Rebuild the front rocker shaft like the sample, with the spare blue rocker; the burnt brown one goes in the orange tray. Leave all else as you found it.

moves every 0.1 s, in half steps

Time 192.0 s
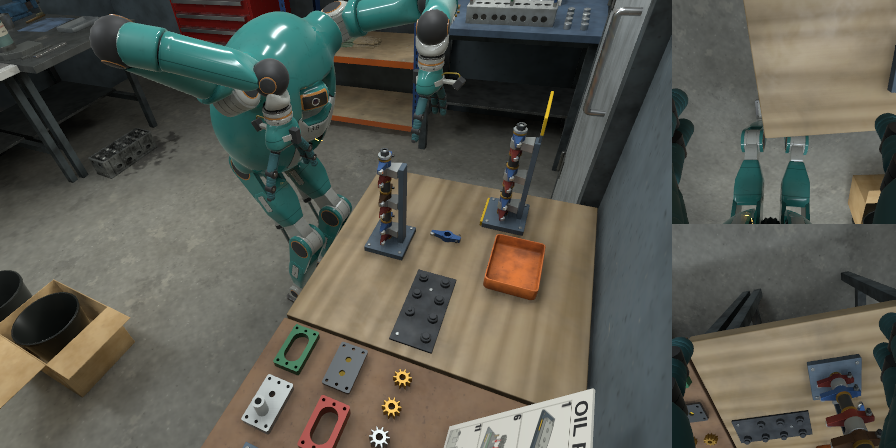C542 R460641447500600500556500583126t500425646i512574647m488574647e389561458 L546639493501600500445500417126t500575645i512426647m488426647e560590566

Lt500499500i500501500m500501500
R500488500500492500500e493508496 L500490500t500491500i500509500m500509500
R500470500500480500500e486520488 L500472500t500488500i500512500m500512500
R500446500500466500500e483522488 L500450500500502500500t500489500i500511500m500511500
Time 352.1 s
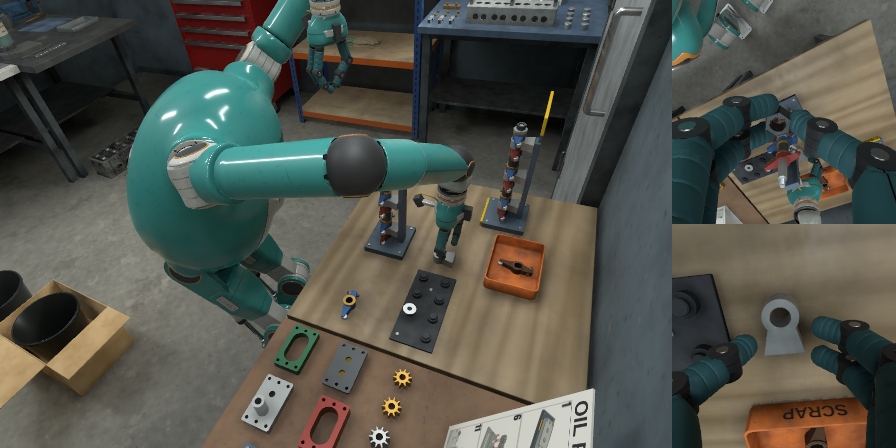C542 R546682420500600500549500587038t500472645i512527647m488527646e497587376 L488600476500600501582500557007t500511645i512488646m488487647e492552550

R497526500
R499524499t500504500i500496500m500496500
R500522500t500510500i500490500m500489500
R501518501t500506499i500495499m500496499
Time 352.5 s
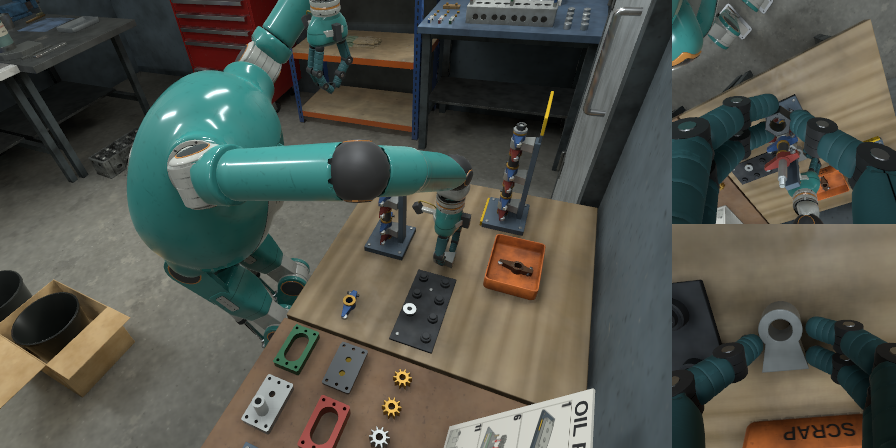C542 R546687420500600500549500587026t500478645i512521647m488521646e499590377 L488600476499600501582500557007t500511645i512488646m488487647e492552550

R500512500t500502500i500498500m500498500
Rt500502500i500498500m500498500
Rt500512497i500490498m500490498
Rt500521491i500483494m500483494
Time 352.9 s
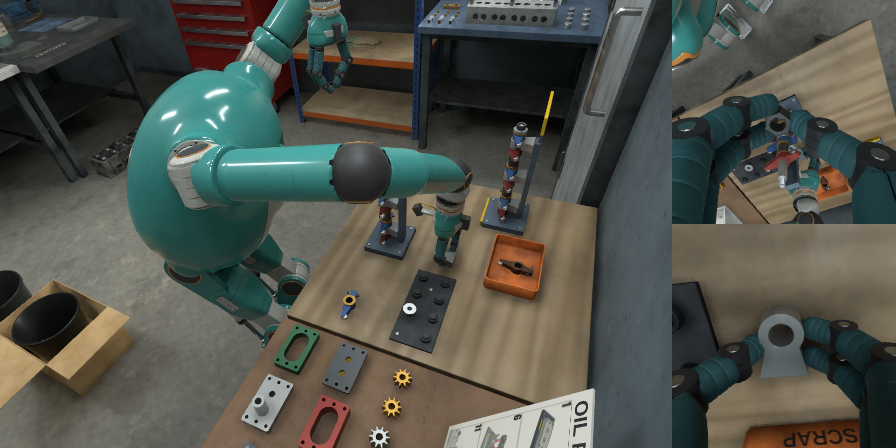C542 R545688420500600500549500587022t500480645i512519646m488520646e499591377 L488600476499600501582500557007t500511645i512488646m488487647e492552550

Rt500524489i500481493m500481493
hold
Rt500523489i500480492m500481493
hold
R500496500
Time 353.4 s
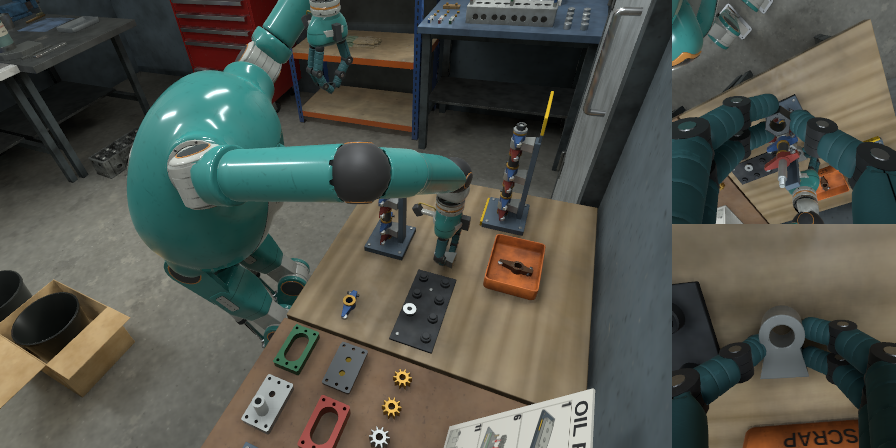C542 R545688420500600500549500587021t500481644i512519646m488519646e499591377 L488600476499600501582500557007t500511645i512488646m488487647e492552550

R500480500
R500462500
R500444500
R500430500
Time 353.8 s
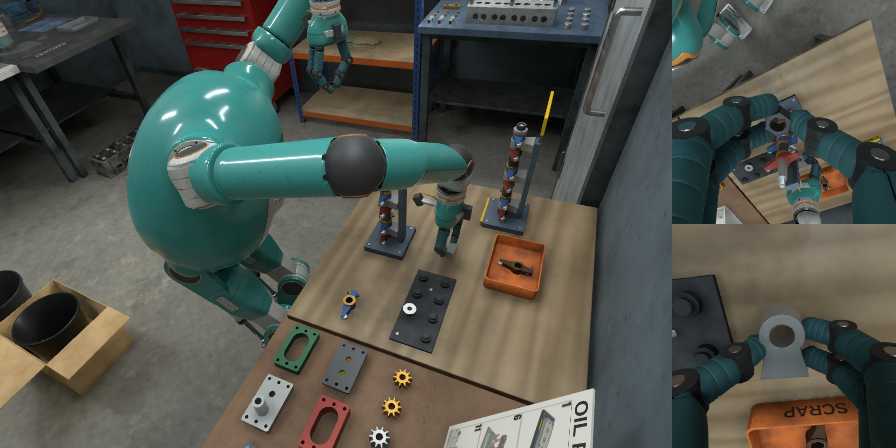C542 R546679420500600500549500587021t500481644i512519646m488519646e497587376 L488600476499600501582500557007t500511645i512488646m488487647e492552550

R500414500
R499402501
R500394500e475448496 Lt500494498i500505498
R501394501e477452502
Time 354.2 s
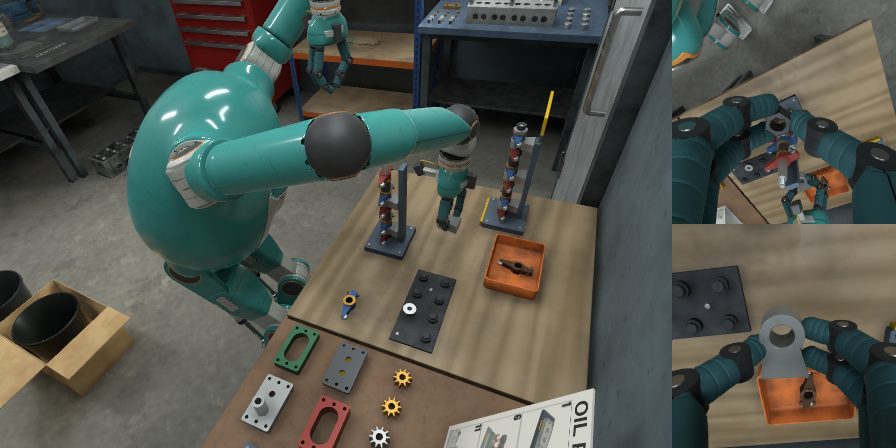C542 R546657420501600500549500587021t500481644i512519646m488519646e492577374 L488600476499600501582500557007t500512645i512488646m488487647e492552550

R500394500e477456502
R497394503e479460504
R491394505e477460505
R481398512e477460508
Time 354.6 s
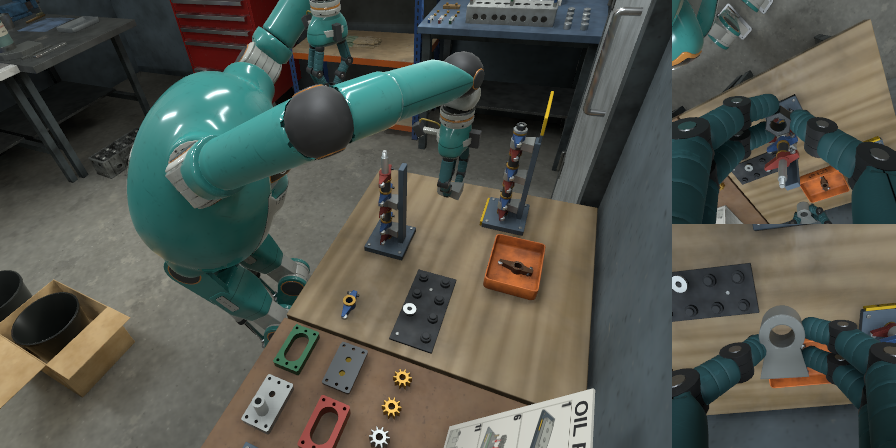C542 R544634421500600500549500587021t500481644i512519646m488519646e487568374 L488600476499600501582500557007t500512645i512488646m488487647e493553550

R468404522e474458508
R454414533e473458509
R438432542e471460508
R428448549e470462506
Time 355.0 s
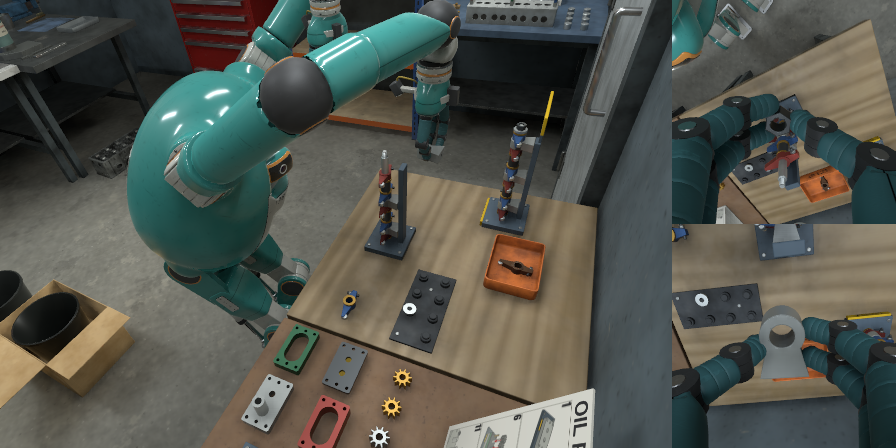C542 R533616429501600500549500587021t500481644i512519646m488519646e481558376 L488599476499600501582500557007t500512645i512488646m488487647e492552550

R424466553e461450517
R426484550e450434534
R439494541e449438537
R457498527e461456529
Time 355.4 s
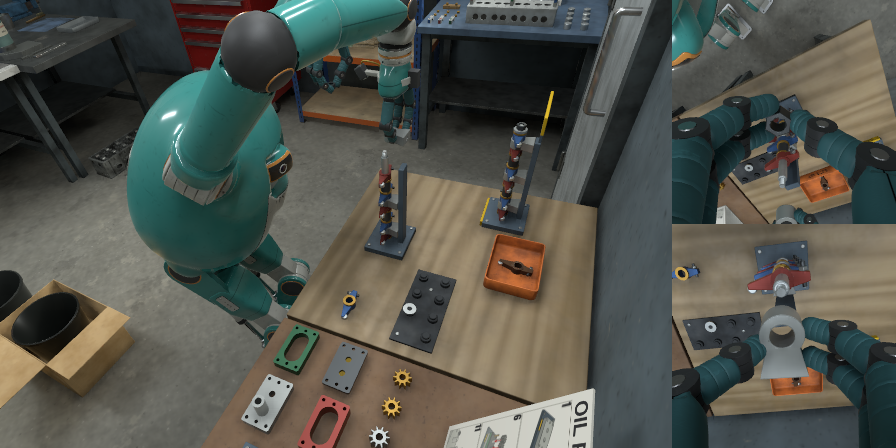C542 R518613439501600499549500587021t500481644i512519646m488519646e471546382 L488599477499600500582500557007t500512645i512488646m488487647e492552550

R478502515e481480515
Re494494506
hold
hold
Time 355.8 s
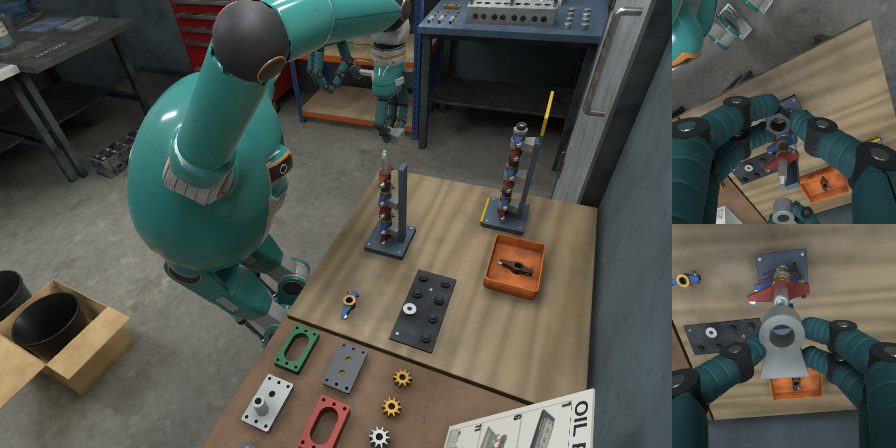C542 R517613440500600500549500587021t500481644i512519646m488519646e469543384 L488600476499600501582500557007t500512645i512488646m488487647e492552550

R499512501501496501500
R496524501503494500500
R497530500501492499500
R499530501501492499500e513514490
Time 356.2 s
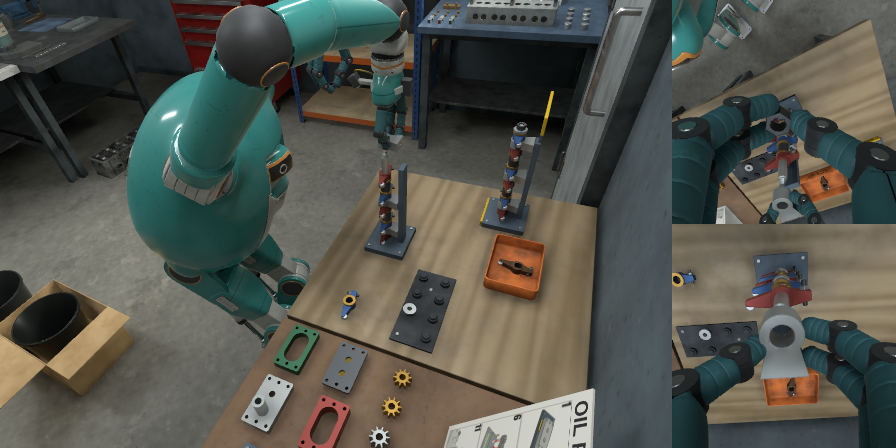C542 R516618440500600501545499589021t500481644i512519646m488519646e470544383 L488600476499600501582500557007t500512645i512488646m488487647e492552550

R500530503
R500530500
R500524500
R499518499e501498504
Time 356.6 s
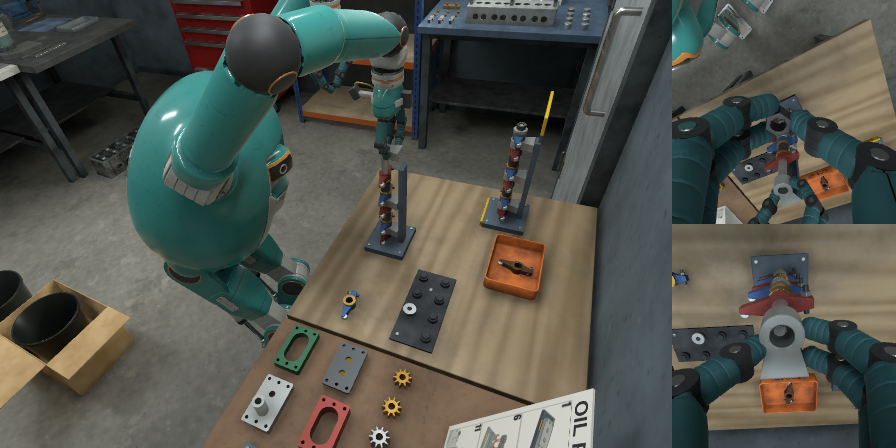C542 R516624440500600501544499590021t500481644i512519646m488519646e472547382 L488599476499600501582500557007t500512645i512488646m488487647e492552550

R500510500e498496504
Re500498503
hold
hold
R500512500
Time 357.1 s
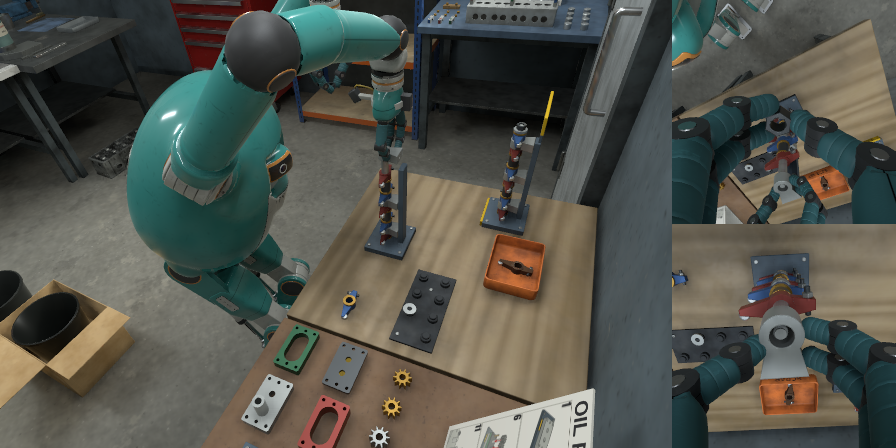C542 R516625440500600501544499590021t500481644i512519646m488519646e472546383 L488600476499600501582500557007t500512645i512488646m488487647e492552550

R500526500e504500507
R501536501e504500513
R501536501e507500513
R501528501e505500509
